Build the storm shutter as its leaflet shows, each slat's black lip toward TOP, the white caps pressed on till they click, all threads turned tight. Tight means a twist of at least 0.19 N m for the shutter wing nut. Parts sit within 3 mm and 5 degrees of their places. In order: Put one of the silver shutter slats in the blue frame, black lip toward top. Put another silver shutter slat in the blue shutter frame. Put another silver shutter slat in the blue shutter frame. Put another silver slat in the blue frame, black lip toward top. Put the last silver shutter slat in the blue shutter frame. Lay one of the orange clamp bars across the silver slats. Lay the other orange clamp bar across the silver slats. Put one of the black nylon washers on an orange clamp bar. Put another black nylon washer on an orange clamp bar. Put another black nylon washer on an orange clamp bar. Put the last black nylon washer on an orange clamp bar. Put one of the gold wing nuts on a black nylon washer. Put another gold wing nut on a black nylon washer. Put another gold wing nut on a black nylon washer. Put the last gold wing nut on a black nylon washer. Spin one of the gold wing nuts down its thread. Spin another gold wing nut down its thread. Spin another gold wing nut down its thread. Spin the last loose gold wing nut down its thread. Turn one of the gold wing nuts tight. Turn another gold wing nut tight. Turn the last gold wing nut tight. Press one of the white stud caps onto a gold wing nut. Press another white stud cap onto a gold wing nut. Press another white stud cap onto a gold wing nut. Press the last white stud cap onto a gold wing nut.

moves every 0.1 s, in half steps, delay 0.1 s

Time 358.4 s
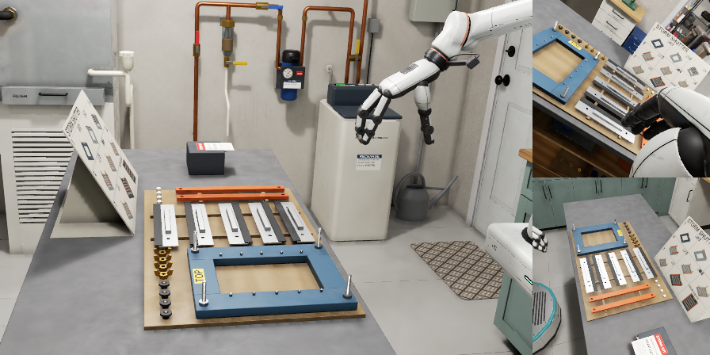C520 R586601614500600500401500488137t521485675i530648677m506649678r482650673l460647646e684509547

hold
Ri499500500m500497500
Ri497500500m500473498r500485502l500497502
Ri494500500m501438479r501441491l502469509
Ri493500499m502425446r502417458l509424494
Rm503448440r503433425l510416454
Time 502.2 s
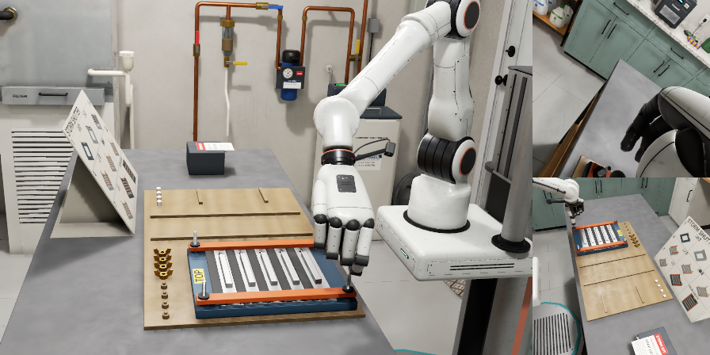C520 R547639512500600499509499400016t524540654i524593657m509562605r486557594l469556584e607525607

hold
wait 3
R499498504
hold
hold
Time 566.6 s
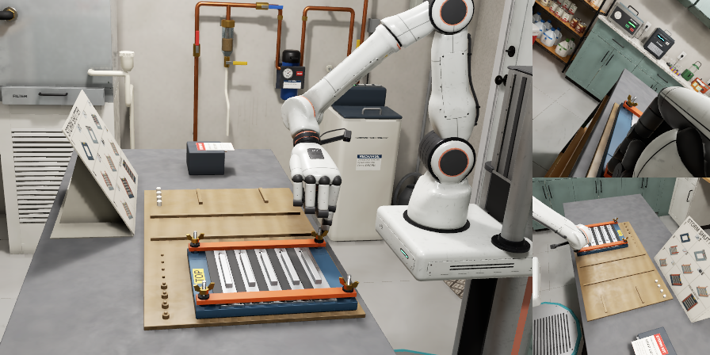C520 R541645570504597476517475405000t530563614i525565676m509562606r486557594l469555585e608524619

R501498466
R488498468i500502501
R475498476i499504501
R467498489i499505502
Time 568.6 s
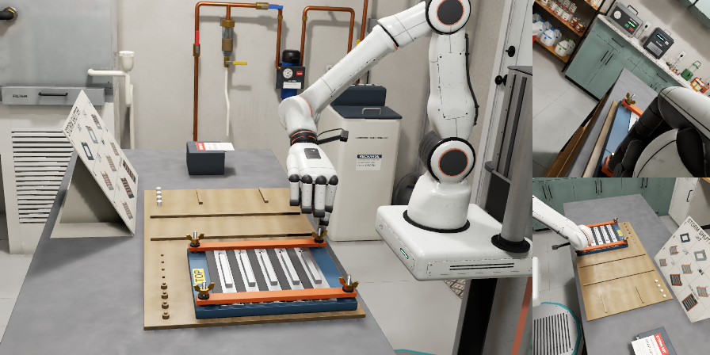C520 R540645571504597476517475405000t530563614i525567676m509562606r486557594l469555585e606525619

R515498468i499504501
R501498466i500501500
R488498470i501495498
R475498476
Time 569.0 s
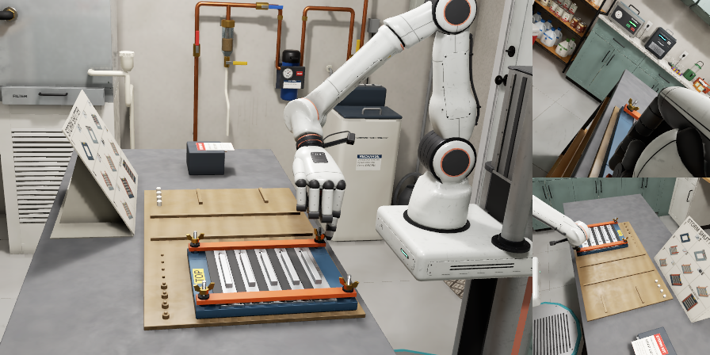C520 R542645564505597476517476404000t530563614i524569676m509562606r486557594l469555585e609524618

R467498487i499502501
R465500501i500501501
R468500516i500498500
R476498527i501492497
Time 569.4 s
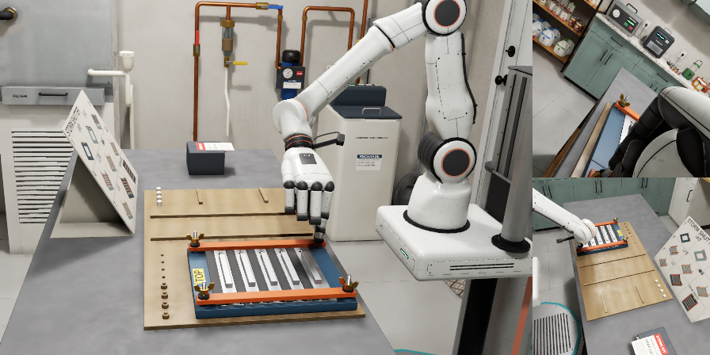C520 R534645563505597476517476405000t530563614i525568677m509562606r486557594l469555585e601526617

R487498533i501492497
R501500535i501493497
R515500534i501494497
R527500524i501495498
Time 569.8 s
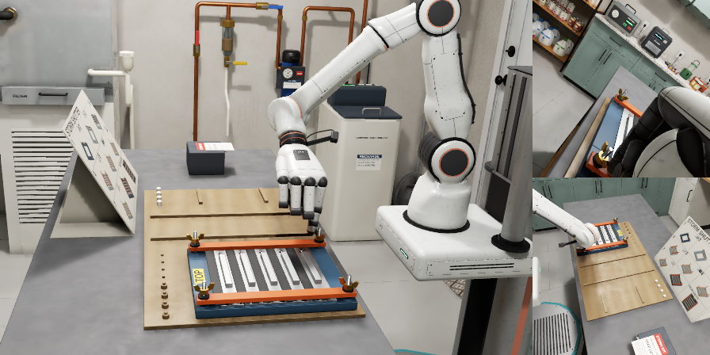C520 R533645569504597475517475405000t530563614i526561674m509562606r486557594l469555585e600526618

R533500513
R535500499
R534500489i500499499
R525500477i500500499
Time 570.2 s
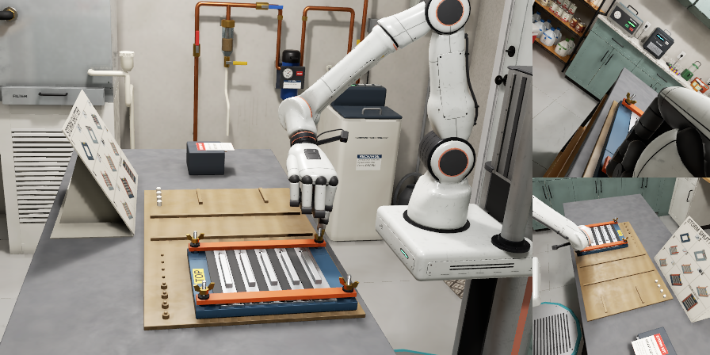C520 R541645570504597476517475405000t530562614i526557673m509562606r486557594l469555585e607524619

R514500470i500502501
R501498466i499504502
R488498468
R477498477i499503501
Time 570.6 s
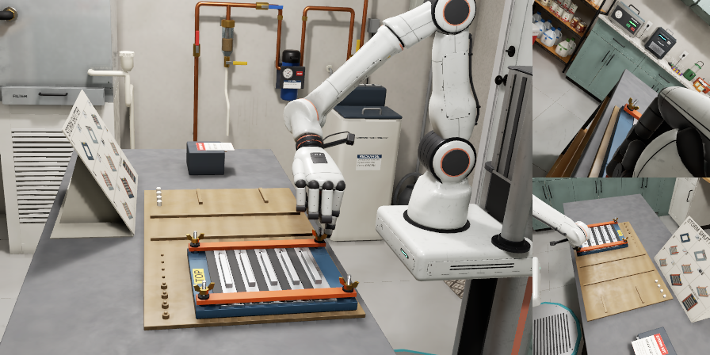C520 R541645563505597476517476404000t530563614i526558673m509562606r486557594l469555585e607524618

R467498489
R465498501
R468500514
R476500527
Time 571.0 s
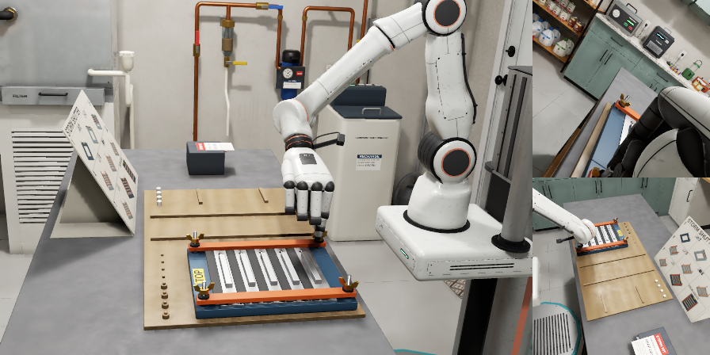C520 R534645562505597476517476405000t530563614i525562674m509562606r486557594l469555585e601526617

R487500535i500498499
R501498535i500497499
R514500532i500496499
R527500524i501496499
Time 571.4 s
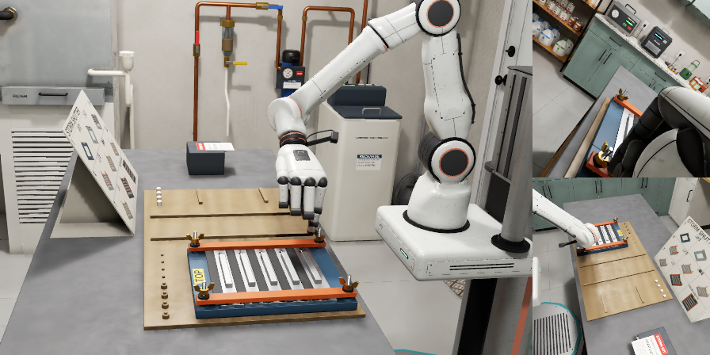C520 R533645569504597475517475405000t530563614i525562674m509562606r486557594l469555585e600526618

R532500517i500497499
R523500507i500499499
R510500503
hold
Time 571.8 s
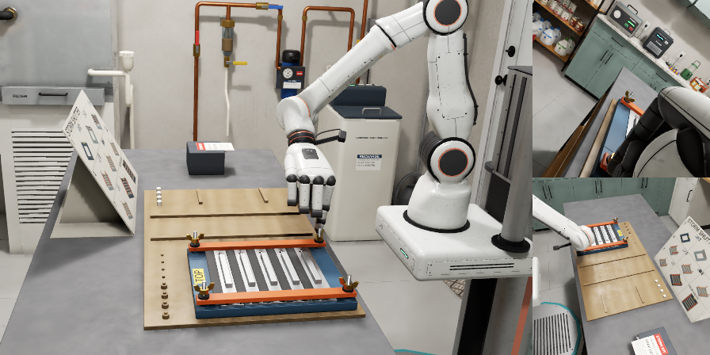C520 R537645572504597476517475405000t530561614i525562675m509562606r486557594l469555585e605525619

Ri499503500
Ri499504501
Ri499505501
Ri499505501
R494498499i499506502
R486498500
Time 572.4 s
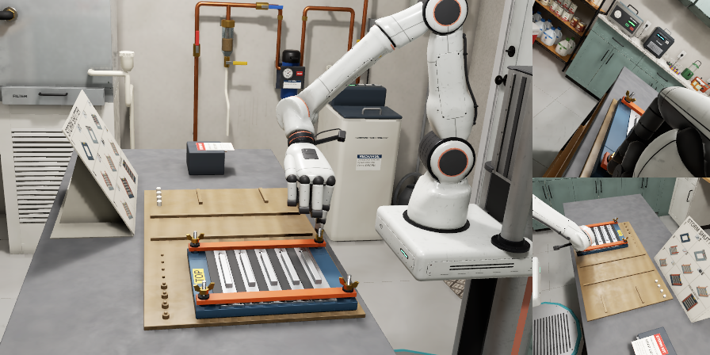C520 R537645572504597476517476405000t530561614i525563675m509562606r486557594l469555585e605525619

R488490500i499503501
R492482501
R484472498i500502501
R467470491
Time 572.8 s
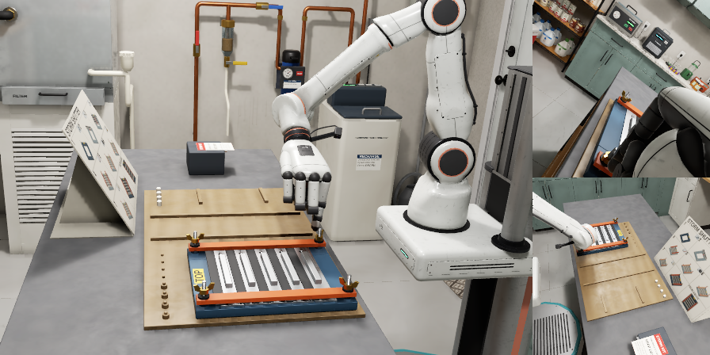C520 R534642572504597476517475405000t530562614i525566676m509562606r486557594l469555585e604525619

R441476486
R420486481
R406494477
R402496476
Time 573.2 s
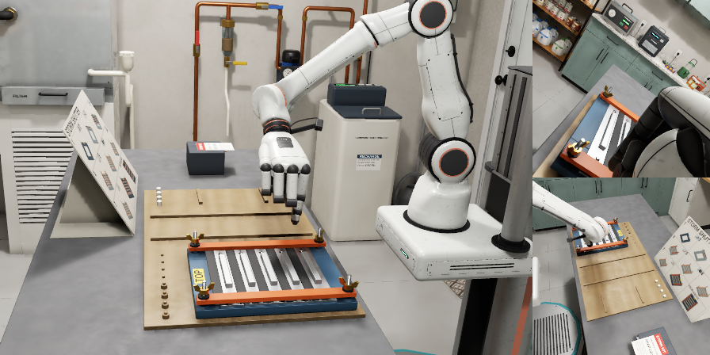C520 R520638568505597476517476405000t530563614i525568677m509562606r486557594l469555585e596527618

R402496476
R400496476
R400496476
R398496476
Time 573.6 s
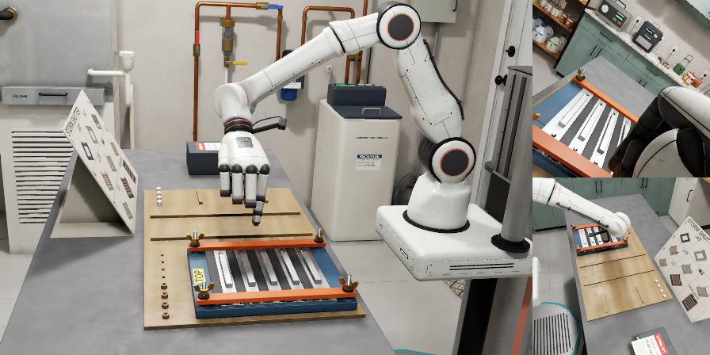C520 R498638562506597476518476405000t530563614i525568677m509562606r486557594l469555585e578534616

R402496476
R400496476
R408496479499502504500
R420498483
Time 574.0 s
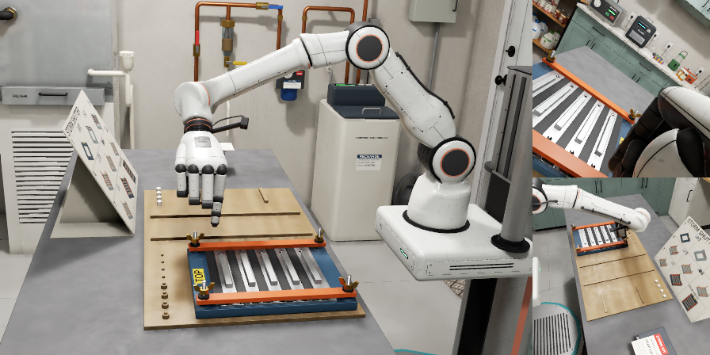C520 R474638556506597477518476405000t530563614i525568677m509562606r486557594l469555585e558550613

R445500486
R467502491
R486500498
hold
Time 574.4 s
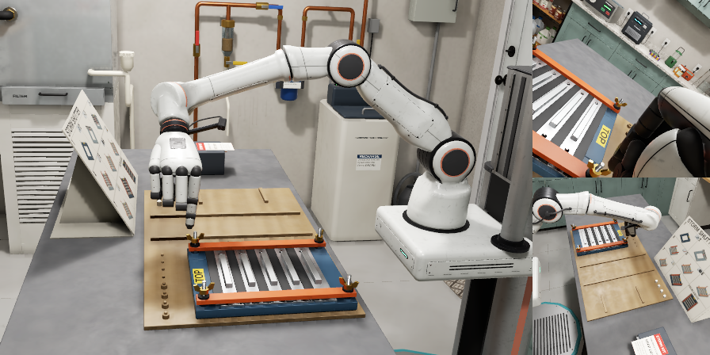C520 R465638554506597477517476405000t530563614i525568677m509562606r486557594l469555585e552557612

hold
hold
R509500511
R517506523
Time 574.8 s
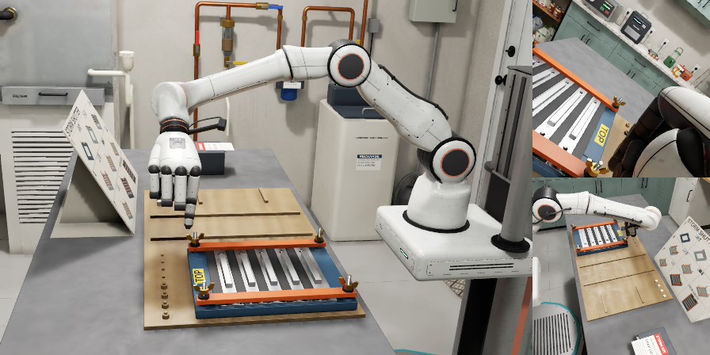C520 R466639555505597476517476405000t530563614i525568677m509562606r486557594l469555585e552556612

R518516527
R513524522
R509524511
R508520501
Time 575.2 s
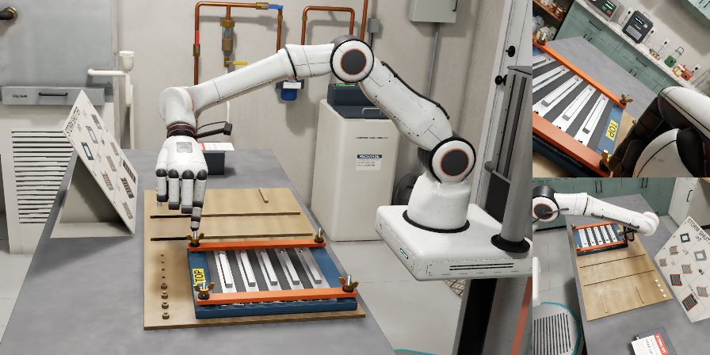C520 R468643559504597476517476405000t530563614i525568677m509562606r486557594l469555585e553555614

R519512495
R530502486
R529496478
R520498470
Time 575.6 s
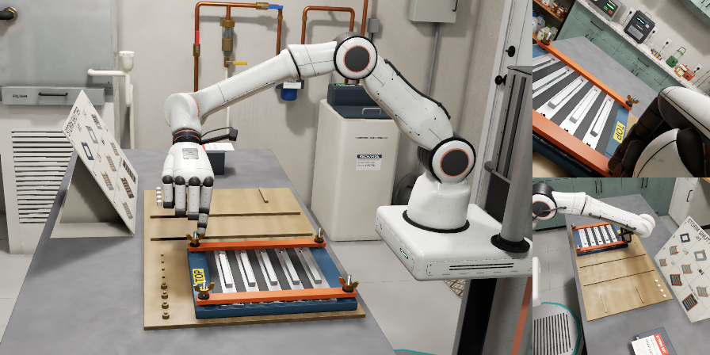C520 R473645556504597476517476404000t530563614i525566676m509562606r486557594l469555585e556552613

R507498467
R494498467i499502501
R482498473
R472500484i499502501
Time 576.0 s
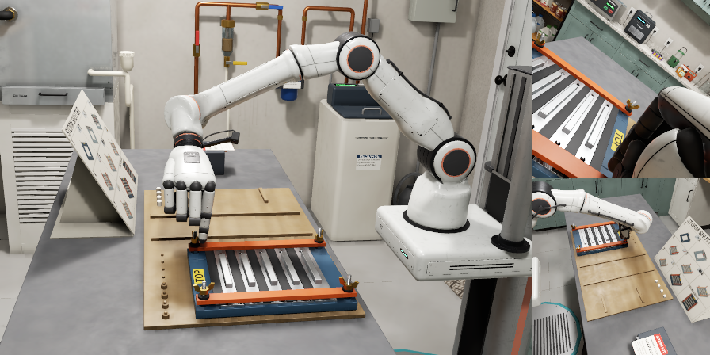C520 R473645550505597477517476404000t530563614i525567677m509562606r486557594l469555585e556552610

R468498496
R469498508
R473498522i500499500
R481498532i500501500
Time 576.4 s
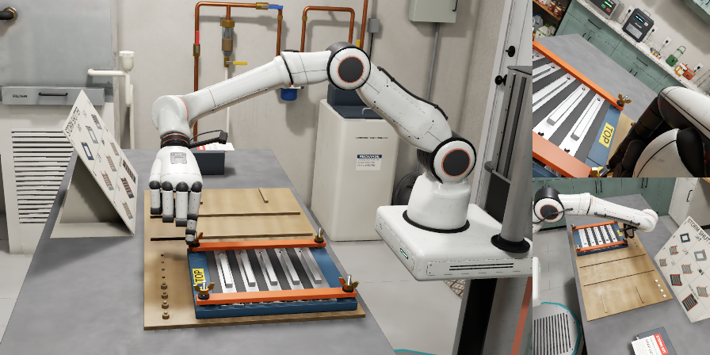C520 R466645549505597476517476404000t530563614i524570677m509562606r486557594l469555585e551558609

R495498536i500499500
R509498536i500499500
R522498529
R531498521
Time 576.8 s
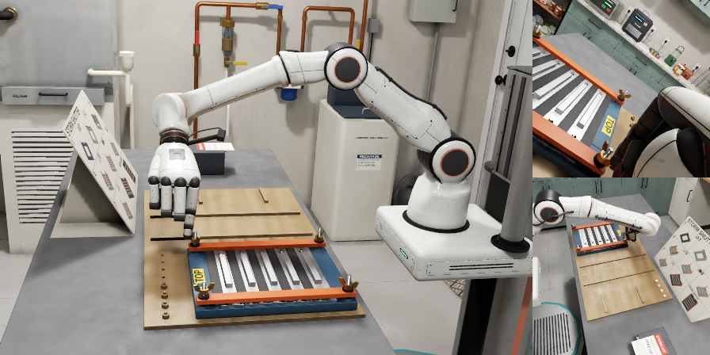C520 R465645557504597476517476405000t530563614i524569677m509562606r486557594l469555585e550559612

R537500507
R537500493
R531498480
R520498470i499503501
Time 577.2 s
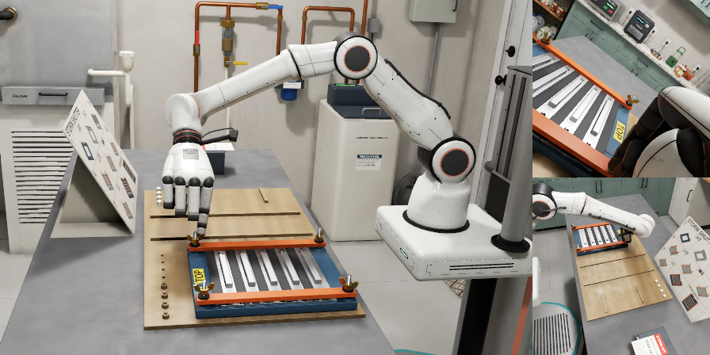C520 R473645556504597476517476405000t530562614i525566676m509562606r486557594l469555585e556552613

R507498467
R494498467i499504501
R482498473
R472498484
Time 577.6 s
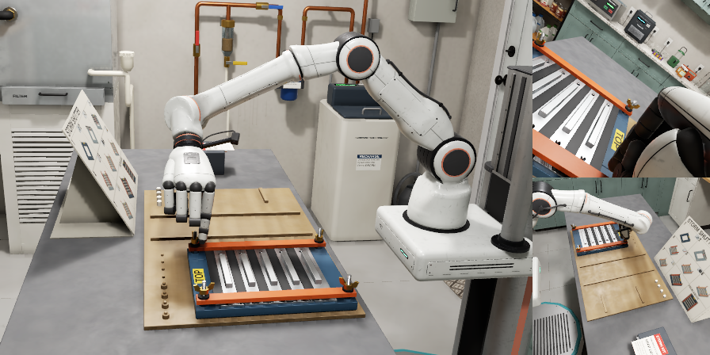C520 R473645550505597477517476404000t530562614i525567676m509562606r486557594l469555585e556552610

R468498496
R469498508i499504501
R473498522i499505502
R482498530
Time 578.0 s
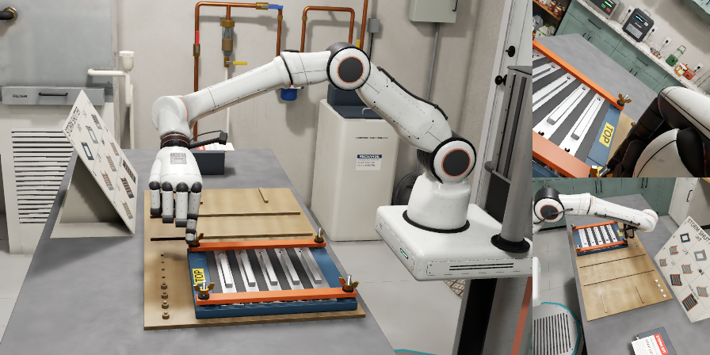C520 R465645550505597476517476405000t530562614i524568677m509562606r486557594l469555585e550560610

R491498521
Ri500501500
hold
Ri501495499
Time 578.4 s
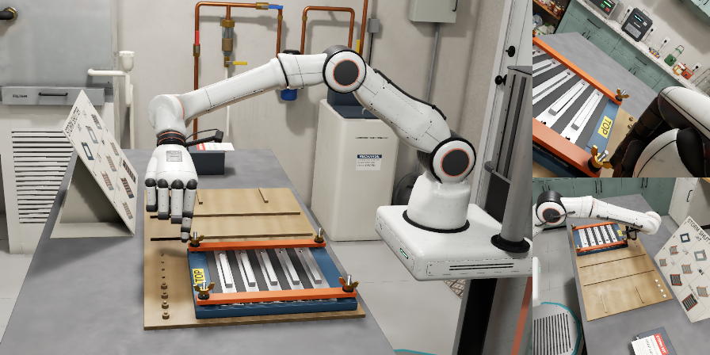C520 R464645553505597476517476405000t530563614i524572678m509562606r486557594l469555585e549560611

Ri501492498
hold
Ri500499500
R504498501
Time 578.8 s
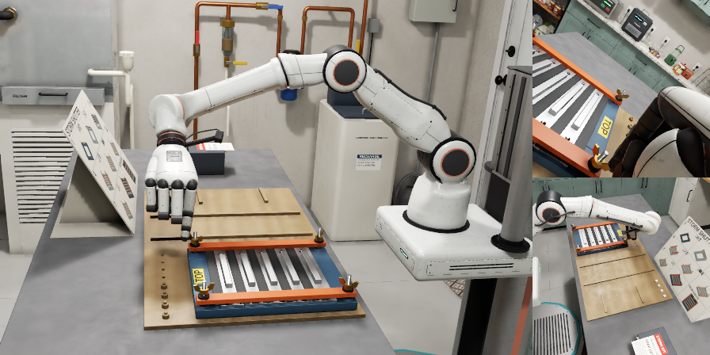C520 R464645553504597476517476405000t530562614i525566676m509562606r486557594l469555585e549560611

hold
hold
hold
R506498517
R512498530
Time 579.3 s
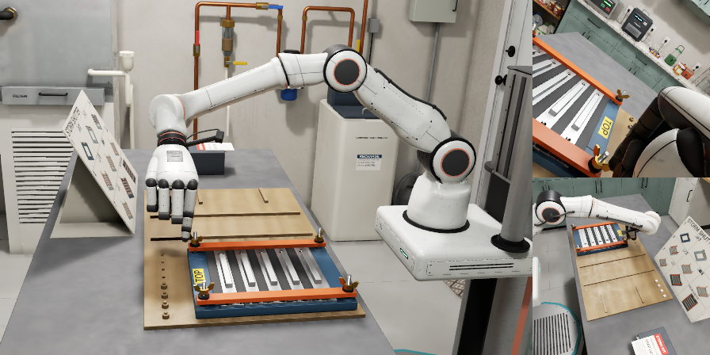C520 R464645553504597476517476405000t530563614i524569677m509562606r486557594l469555585e550560611

R522498529i500498499
R531498522
R537500507i501497499
R537500493
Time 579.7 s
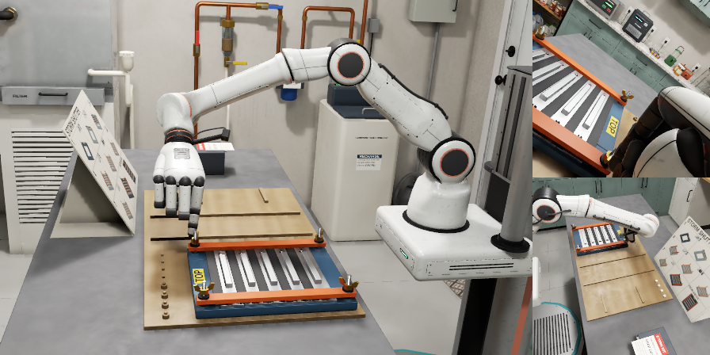C520 R468645558504597476517475405000t530563614i525567676m509562606r486557594l469555585e553556613

R531498480i500499500
R520498470i500498500
R509498467i500501500
R494498467i499503501
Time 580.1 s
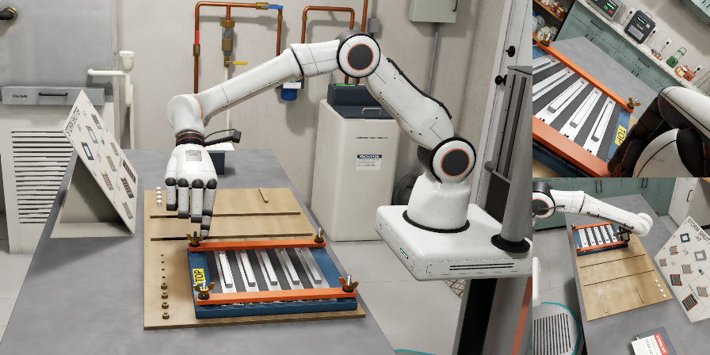C520 R474645554504597476517476404000t530563614i525564675m509562606r486557594l469555585e557551612

R482498473i499503501
R472498482
R468498496
R468498510
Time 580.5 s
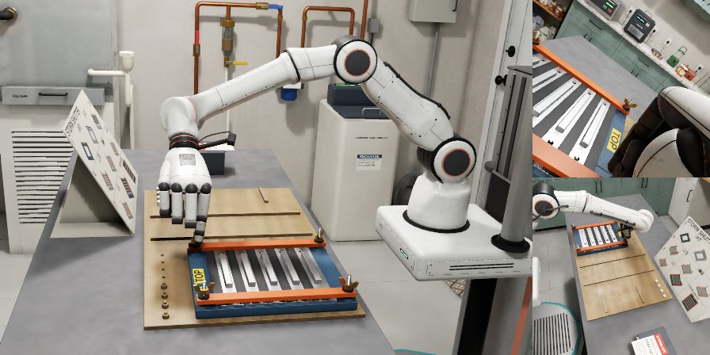C520 R470645548505597477517476404000t530563614i525565676m509562606r486557594l469555585e553555609

R473498522i500501501
R481498532
R495498536
R509500536i500500499
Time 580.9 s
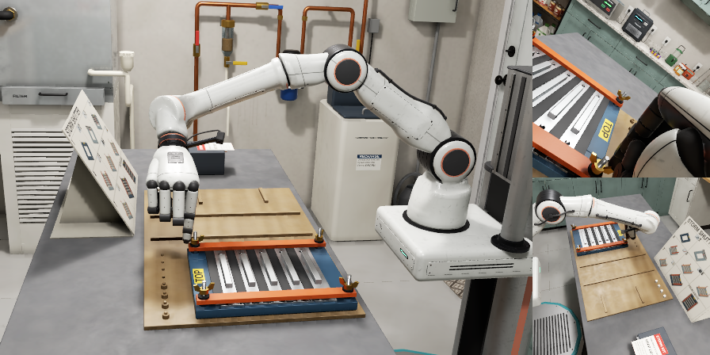C520 R464645553505597476517476405000t530563614i525569677m509562606r486557594l469555585e550560611

R522500527
R531498521i499502500
R537498507i498507502
R537498493i500498500
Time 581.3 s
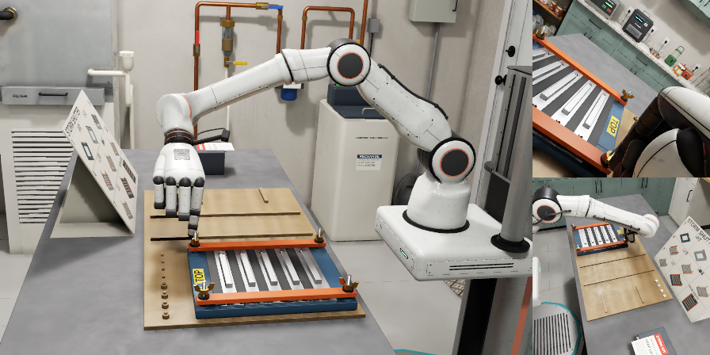C520 R468646558504597476517475405000t530563614i524568676m509562606r486557594l469555585e552556613

R531498478i501494498
R522498469i501493498
R509500467i500498499
R494500467i500498499
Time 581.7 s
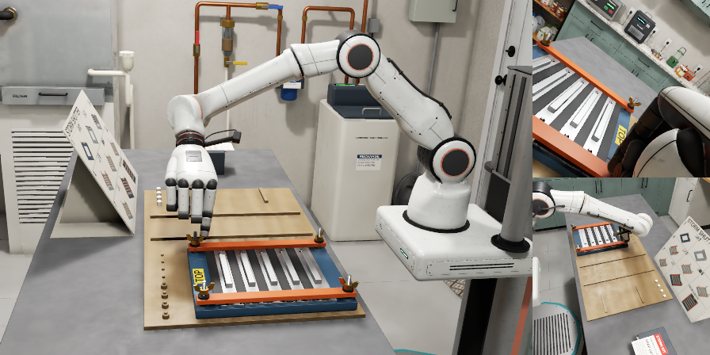C520 R474646554504597476517476404000t530563614i525563674m509562606r486557594l469555585e557551612

R482498473i500498499
R472498482
R466498495i500499500
R466498509
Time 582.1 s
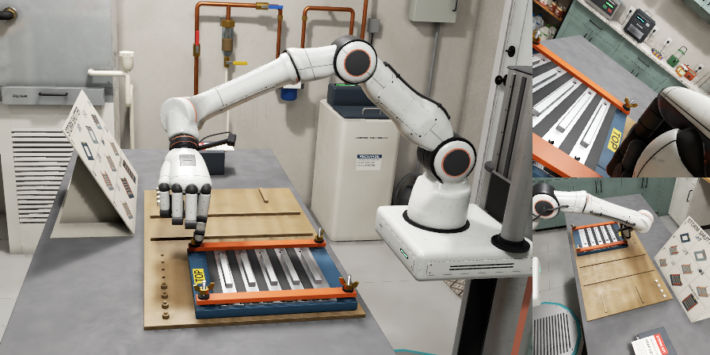C520 R470646548505597477517476404000t530563614i526559673m509562606r486557594l469555585e552557609

R473498522i500498499
R481498532
R497498536
R509498536
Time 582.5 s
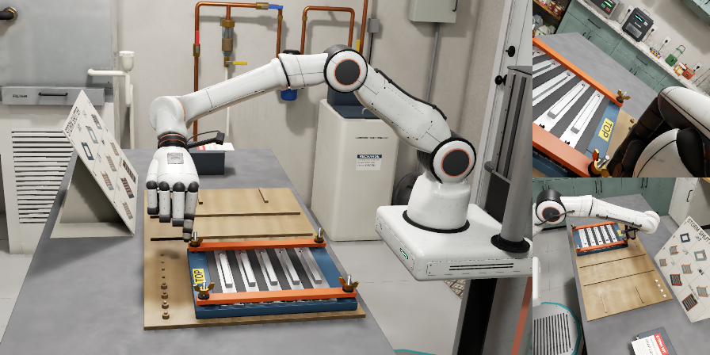C520 R464646552505597476517476405000t530563614i526560673m509562606r486557594l469555585e549560610

R522498529
R531498521
R537498507
R537498493i500499500
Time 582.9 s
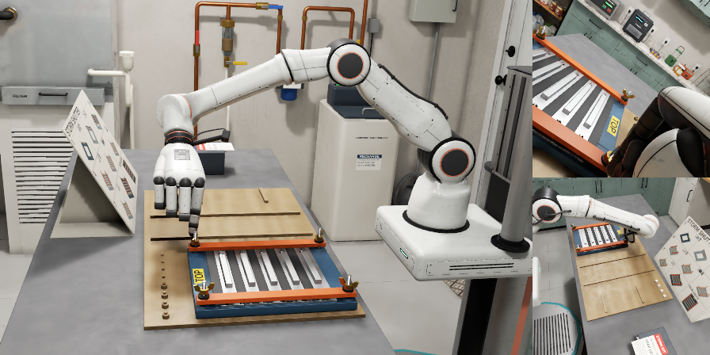C520 R468646558504597476517475405000t530563614i526558673m509562606r486557594l469555585e552556613

R529500480i500501501
R520500472i499505502
R513498482i499506502
Ri499507502
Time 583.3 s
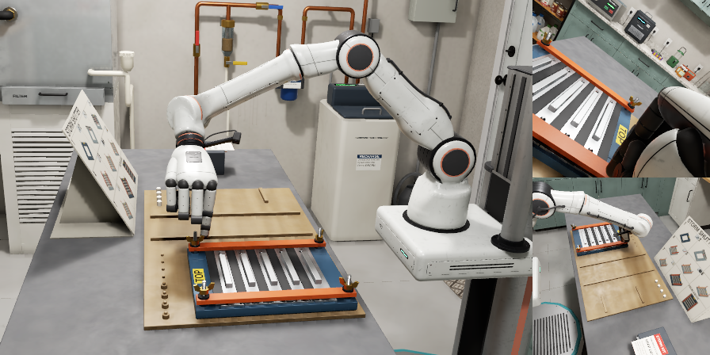C520 R474646555504597476517476404000t530562614i526558673m509562606r486557594l469555585e556551612

Ri498508503
hold
hold
R502498500i499504502
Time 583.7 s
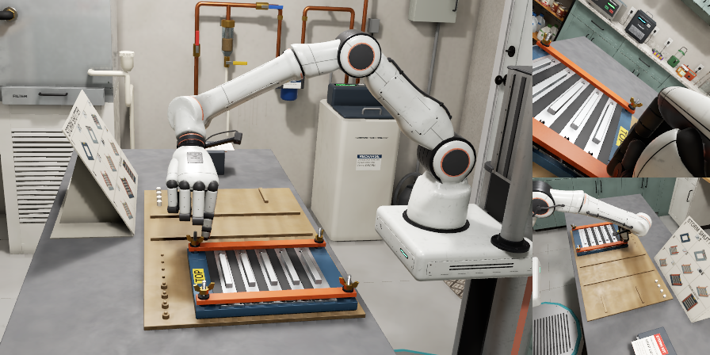C520 R474646554504597476517476404000t530563614i526560673m509562606r486557594l469555585e557551612

R501498508i499503502
R500496514i499502501
R500488512
R501480504i500502501
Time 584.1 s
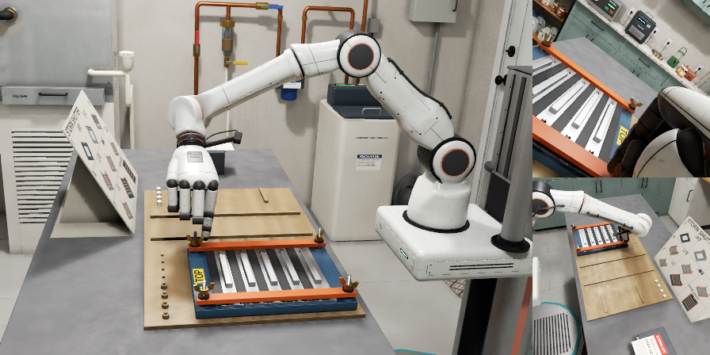C520 R474646555504597476517476405000t530563614i525563675m509562606r486557594l469555585e557551612

R502472482i499505502
R502468458i499505502
R502474428
R503486407
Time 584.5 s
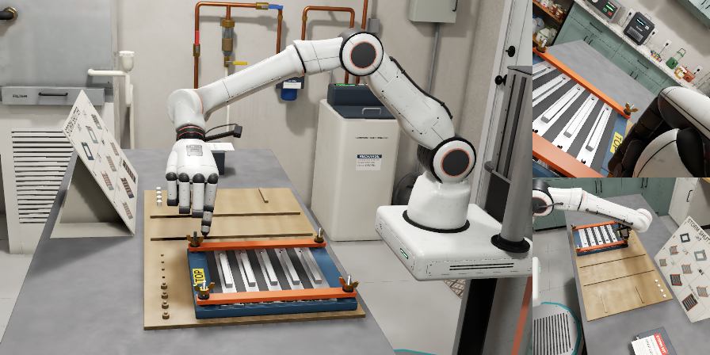C520 R474640549505597476517476404000t530563614i524568677m509562606r486557594l469555585e558550609

R503492393
R503494391
R503494391
R503494389
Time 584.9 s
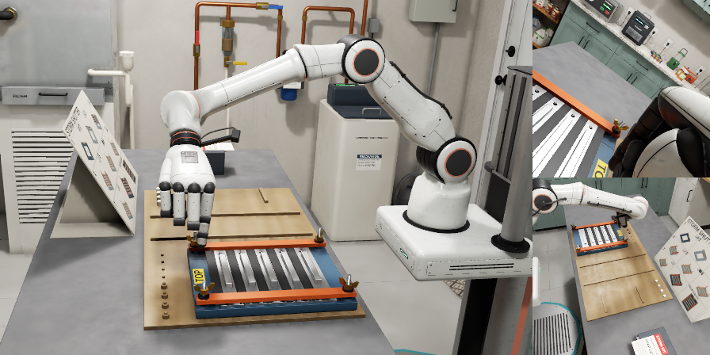C520 R475639529505597477517476404000t530563614i524568677m509562606r486557594l469555585e557553602

R502494395
R502496409
R503498436
R501500464
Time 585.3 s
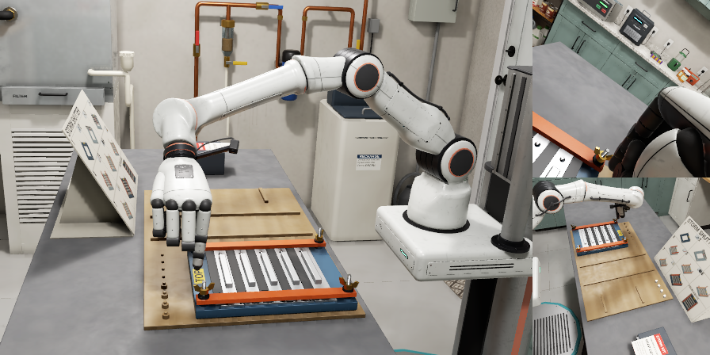C520 R475638504506597478517477404000t530563614i524568677m509562606r486557594l469555585e554561590

R500500486
hold
hold
hold
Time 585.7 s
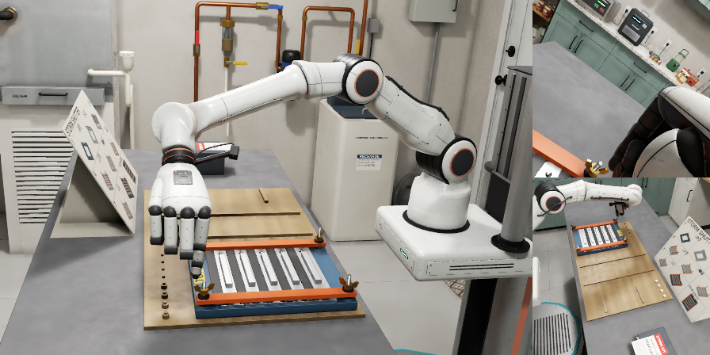C520 R475638501505597477517476404000t530563614i524568677m509562606r486557594l469555585e554562589

hold
hold
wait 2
R508500515
R515506526
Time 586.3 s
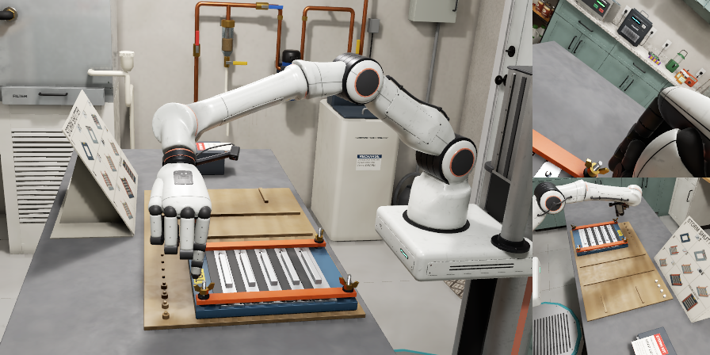C520 R475638501505597476517476404000t530563614i524568677m509562606r486557594l469555585e554562589

R517514527
R513524522
R508524513
R507520505
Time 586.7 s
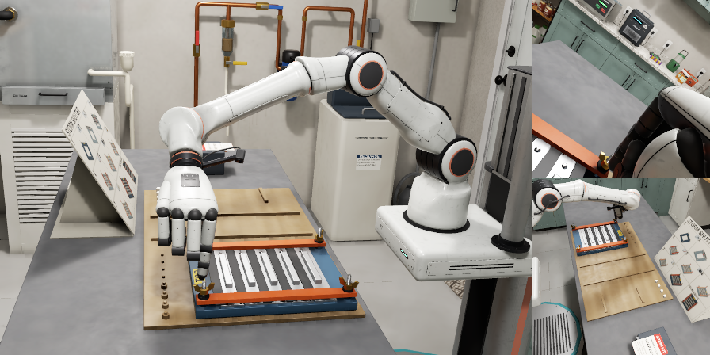C520 R478643506504597476517476405000t530563614i524568677m509562606r486557594l469555585e556558592

R519510497
R530504488
R531498480
R522496475i500498500
